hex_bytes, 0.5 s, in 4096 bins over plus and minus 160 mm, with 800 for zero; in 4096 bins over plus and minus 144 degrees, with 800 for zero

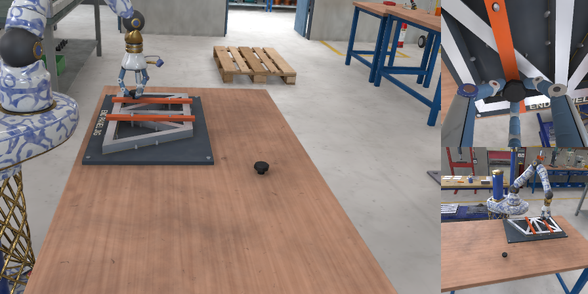R -276 529 1573, 0 100 0, -58 0 -82, 36, tips 0 -26 145, 23 12 146, -22 14 145. Base. Camera 604, 2 42 91, 100 -6 0

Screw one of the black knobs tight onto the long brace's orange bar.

8007FC8038007FF80CC068006668E3A0590F98861492A97B800800800
